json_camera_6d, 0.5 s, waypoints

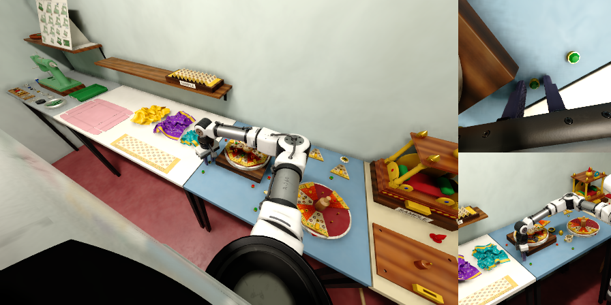R -104 45 810, 0 67 74, -75 49 -44, 29. Base. Camera 1449, 0 -67 -74
{"arm": {"position": [-0.104, 0.045, 0.810], "rotation": [0.656, 0.559, -0.506, -0.754, 0.487, -0.440], "gripper": 0.029}, "base": [0.000, 0.000, 0.000]}

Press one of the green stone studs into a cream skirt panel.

{"arm": {"position": [-0.104, 0.046, 0.811], "rotation": [0.656, 0.560, -0.505, -0.754, 0.487, -0.440], "gripper": 0.000}, "base": [0.000, 0.000, 0.000]}
